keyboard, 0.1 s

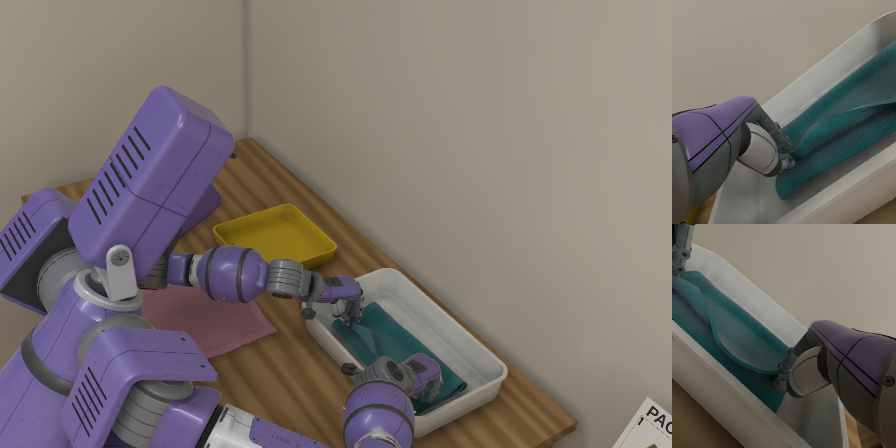R 223 1178 1148, 20 95 23, 63 -31 71, 0, tips 17 40 124, 22 52 126, 8 50 125, -12 47 122. L 97 1178 1358, 27 95 15, -84 31 -45, 1, tips 15 -37 125, 22 -53 126, 1 -53 126, -12 -47 122. Base. Camera 2022, 3 57 82, 100 -5 0

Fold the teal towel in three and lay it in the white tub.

R> s1 k1 j1 L> a3 f1 s1 j1 x1
